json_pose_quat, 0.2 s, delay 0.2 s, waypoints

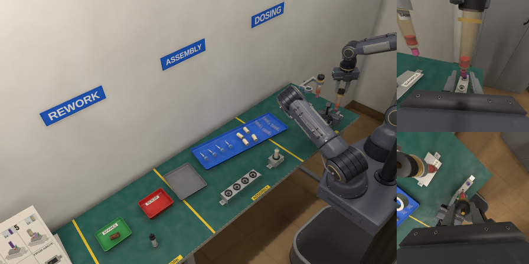R 377 -257 1016, -1 1 -100, -70 -72 0, 33. L 374 -243 881, 19 -95 -26, -98 -20 0, 29. Base. Camera -254 1050 1985, 62 -40 -67, -61 -78 -10
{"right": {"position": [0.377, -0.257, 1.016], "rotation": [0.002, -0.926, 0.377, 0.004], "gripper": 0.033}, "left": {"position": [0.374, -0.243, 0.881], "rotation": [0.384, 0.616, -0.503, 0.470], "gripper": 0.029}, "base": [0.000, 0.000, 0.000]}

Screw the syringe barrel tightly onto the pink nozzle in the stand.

{"right": {"position": [0.378, -0.256, 1.016], "rotation": [0.002, -0.994, 0.111, 0.005], "gripper": 0.023}, "left": {"position": [0.376, -0.252, 0.881], "rotation": [0.385, 0.614, -0.505, 0.469], "gripper": 0.025}, "base": [0.000, -0.001, 0.000]}
